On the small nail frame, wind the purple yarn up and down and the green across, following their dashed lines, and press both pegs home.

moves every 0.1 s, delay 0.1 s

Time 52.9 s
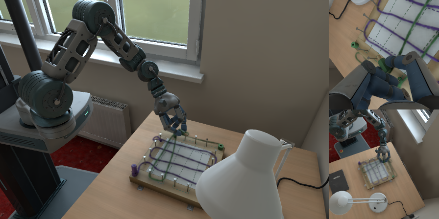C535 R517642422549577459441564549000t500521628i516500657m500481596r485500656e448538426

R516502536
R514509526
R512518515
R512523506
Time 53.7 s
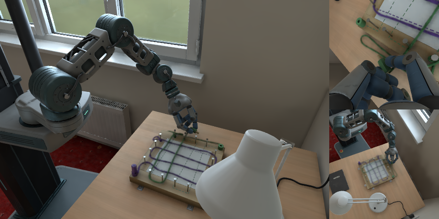C535 R531653434549577458441564549000t500521628i516500657m500481596r485500656e459551439

R536501483
R537500483
R536500483e518512489
R532499485e516513490
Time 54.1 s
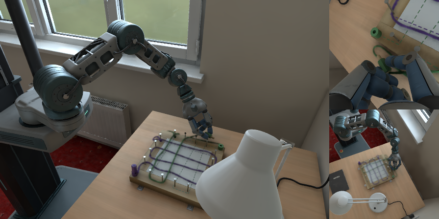C535 R547653427549577459441564550000t500521628i516500657m500481596r485500656e468555435

R524496487
R511486492
R498479496
R488475496
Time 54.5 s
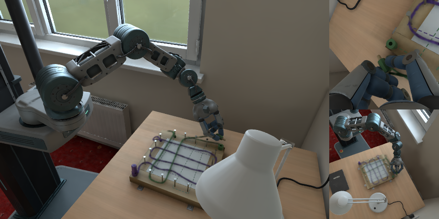C535 R555650423549577459441564550000t500521628i516500657m500481596r485500656e473557431

R482478492
R476486484
R473494476
R473499470500503500500
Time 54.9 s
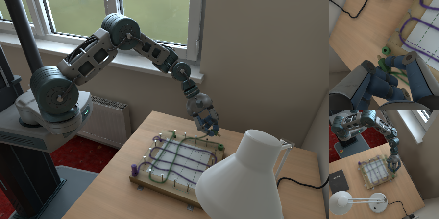C535 R546642418549577459441564549000t500521628i516500657m500481596r485500656e466548427

R474500468500506500500
R476500467500508500500e489495484
R477500466500509500500
R479500468500509501500
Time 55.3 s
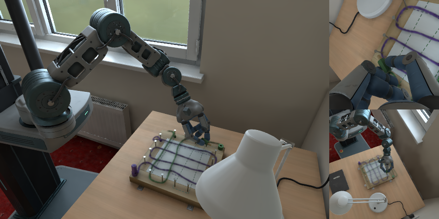C535 R535642405546576455446564554000t500521628i516500657m500481596r485500656e460543420

R482500473500508501500
R489500484
R496500494
hold
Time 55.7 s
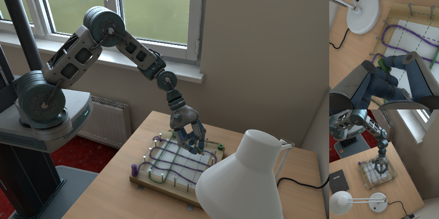C535 R529642395542577451451564559000t500521628i516500657m500481596r485500656e457541414

hold
hold
R490500491500504500500
R480500481500508500500
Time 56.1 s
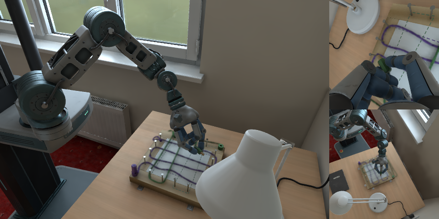C535 R529642395541577451451564559000t500521628i516500657m500481596r485500656e457541414

R473500474500510500500
R472500472500510500500
R471500472499510500500
R472499471499510500500
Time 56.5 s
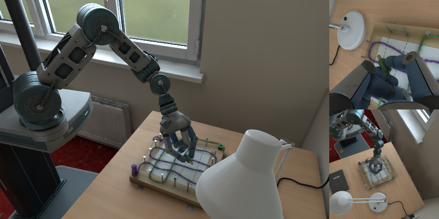C535 R517642384534577446460564565000t500521628i516500657m500481596r485500656e454539411

R473500470500509501500e489496484
R476500468500508501500
R478500465
R482500464
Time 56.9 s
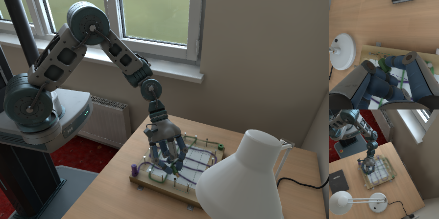C535 R506642371527577442467564569000t500521628i516500657m500481596r485500656e450537405

R483500463
R484501464
R488505471
R493512477
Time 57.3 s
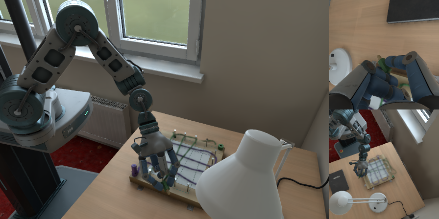C535 R499642356527577442467564569000t500521628i516500657m500481596r485500656e446534396

R500521485
R506525489
R515520490
R523512489e512516492
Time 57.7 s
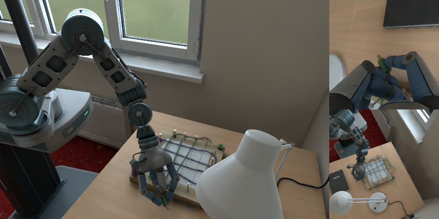C535 R500651350527577442467564569000t500521628i516500657m500481596r485500656e450539393

R528505488e512513491
R529501486
R532500487
R531501487
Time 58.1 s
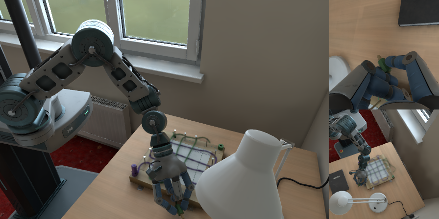C535 R512653344526577441467564569000t500521628i516500657m500481596r485500656e456545389

R531500487
R531500488
R527498489500500499500
R521494492
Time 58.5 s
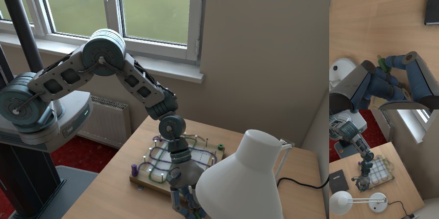C535 R525653339526577442467564569000t500521628i516500657m500481596r485500656e463550386

R509485499
R500478506
R495476514
R494479519
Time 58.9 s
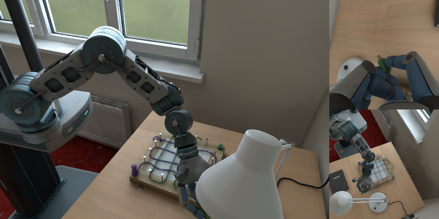C535 R528647339527577442468564569000t500521628i516500657m500481596r485500656e464548386

R497487527e492492515
R499495532
R502499533500499500500
R503500534500497500500
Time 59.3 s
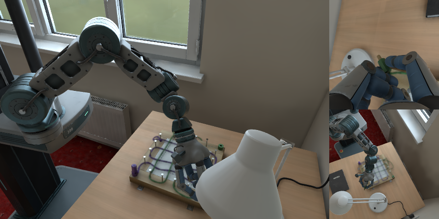C535 R527642351527577442468564569000t500521628i516500657m500481596r485500656e460544392

R504500533500495500500
R504500533500493500500
R505500533500492500500
R505500534500492500500
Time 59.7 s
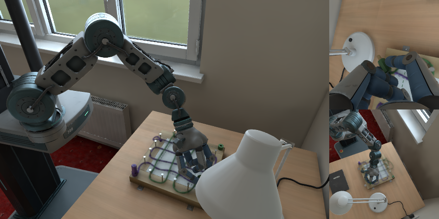C535 R529642365532576444462564566000t500521628i516500657m500481596r485500656e460543399

R505500534500492501500
R505500533500492501500e496502513
R505500533500492500500e495501513
R504500532501493500500
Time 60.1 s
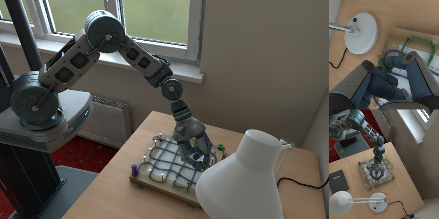C535 R531642379538577448454564561000t500521628i516500657m500481596r485500656e459542405

R505500534501492500500
R505499533500492500500
R504500533500492500500
R505501534500492500500
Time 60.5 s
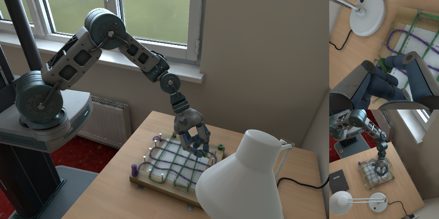C535 R533642393544577453448564556000t500521628i516500657m500481596r485500656e459542411

R506500533500492500500
R506500533500492500500
R508500532500494500500
R510500533
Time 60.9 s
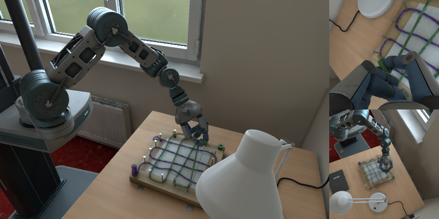C535 R536642407549577458442564550000t500521628i516500657m500481596r485500656e459542418

R512500532e508511520
R513500531e506512518
R513501528
R512504526
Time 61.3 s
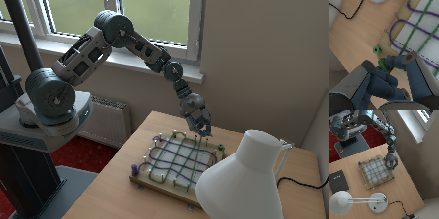C535 R541642420549577459441564549000t500521628i516500657m500481596r485500656e462546426

R511513519
R510522509
R513525501
R517521498
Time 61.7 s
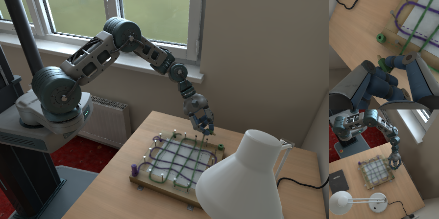C535 R546649427549577459441564549000t500521628i516500657m500481596r485500656e466552432

R523512492
R528505489
R530501486
R530500486
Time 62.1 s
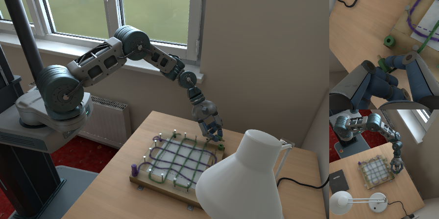C535 R556653423549577459441564549000t500521628i516500657m500481596r485500656e473559433

R530498483
R529497482
R526497481
R523497483
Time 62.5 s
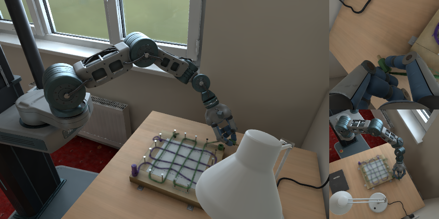C535 R568653416549577459441564549000t500521628i516500657m500481596r485500656e480564430

R514498488
hold
hold
R500500500
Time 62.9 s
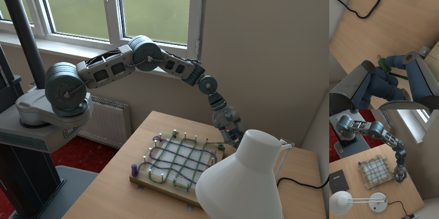C535 R573652412549577459441564549000t500521628i516500657m500481596r485500656e483566427

hold
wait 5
R493490503503508498500e495496502
R486480506507516497500e493490504
R482474509509520497500
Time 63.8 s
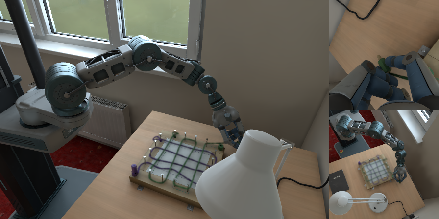C535 R572651413548577458444564552000t500521628i516500657m500481596r485500656e483565427

R481475508509522496500
R482481506511525494500
R483486503512528491500
R484491500513529490500
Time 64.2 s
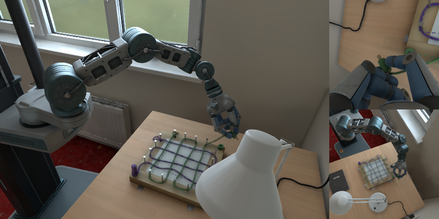C535 R564641416540580455468558575000t500521628i516500657m500481596r485500656e479559430

R485493502513529490500
R484493502513530490500e493499497
R485493502513530489500
R486495501513530489500
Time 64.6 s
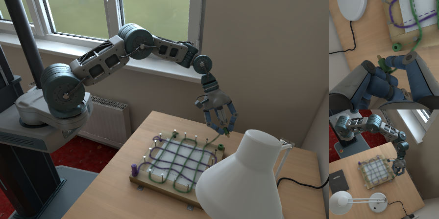C535 R558638417534583455512544589000t500521628i516500657m500481596r485500656e476557429

R488495501513530489500
R490498500512529487500
R492499500511528485500
R494500499510528484500e490506494
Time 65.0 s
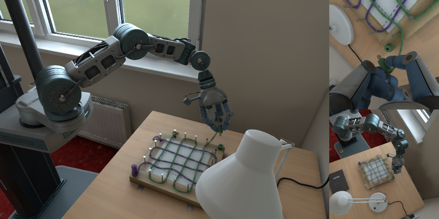C535 R552636417530585457555522581000t500521628i516500657m500481596r485500656e473556427

R496500500510528483500e493509497
R496501499509528483500e492509498
R497502499509528484500
R498502500510528483500
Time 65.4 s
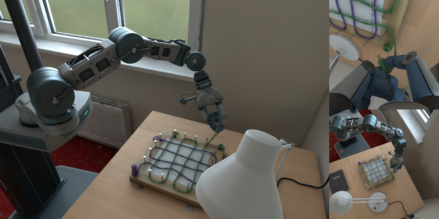C535 R550636417533584456585494552000t500521628i516500657m500481596r485500656e470559425

R499502499510528483500
R500502499509528483500
R501503498509528483500
R502503498510524482500e494515497
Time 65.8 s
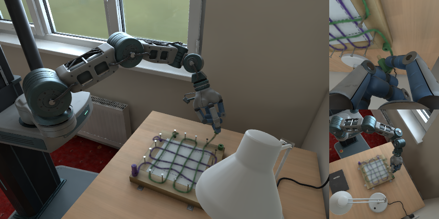C535 R550637416534582454594468512000t500521628i516500657m500481596r485500656e469563425

R502503495509520481500
R503504493509517481500
R504505494509516482500
R504506493509516482500
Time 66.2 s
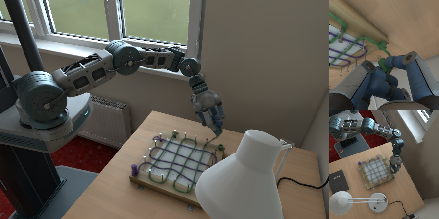C535 R551638415541578453580445478000t500521628i516500657m500481596r485500656e465569424

R505506493508515482500
R504505494507513484500
R503505496506511488500
R502508498503506493500
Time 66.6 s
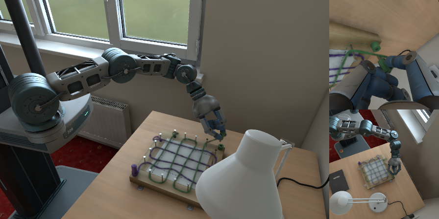C535 R553640412550572452557431456000t500521628i516500657m500481596r485500656e462575422

R501509499
R500506499
hold
R500500500500500500500
